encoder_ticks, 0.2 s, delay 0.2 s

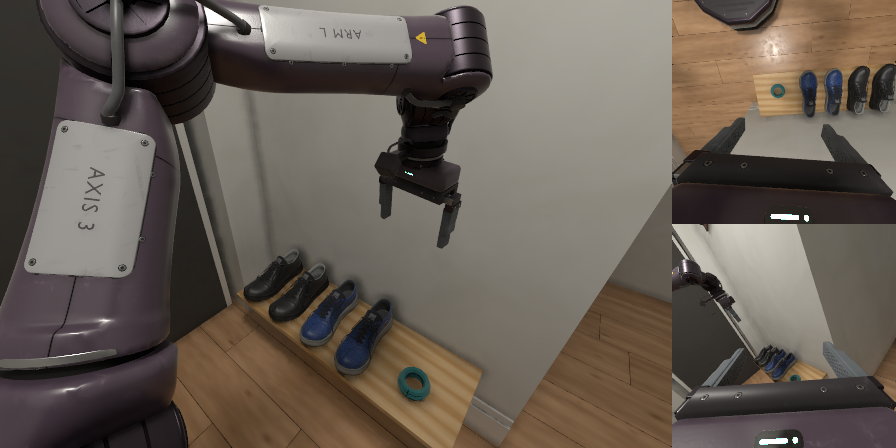R joints -32 63 50 113 -44 44 -97, 471 -325 583, 57 82 -7, 76 -55 -33, 110. L joints 150 23 -140 85 -74 50 127, 539 222 611, 9 0 -100, 17 99 2, 110. Torso joints 442. Head 39 32. Camera 123 56 876, 66 54 -53, 63 -77 0
1682,2759,2612,3330,1549,2548,943,110,3749,2309,450,3011,1208,2617,3489,110,442,2494,2407

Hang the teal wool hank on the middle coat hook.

1682,2760,2611,3330,1550,2548,943,110,3720,2432,521,3166,1269,2418,3432,110,442,2494,2407
